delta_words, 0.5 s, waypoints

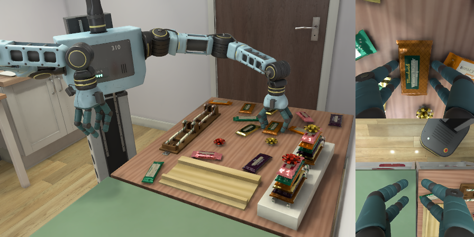R -276 373 794, 0 100 0, 52 0 85, 22, tips 18 -19 131, 19 19 131, -19 19 131, -19 -20 131. L 335 530 1040, 0 100 0, 83 0 -56, 59, tips 19 38 131, 19 -37 131, -19 -37 131, -19 38 131. Base. Camera 544, -3 41 91, 100 8 0

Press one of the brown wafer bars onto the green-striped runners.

R right 0 tipaway 0 open 1t500500500i500500500m500500500r500500500 L down 3 tipaway 0 close 21t499496500i500504501m500504501r500493500
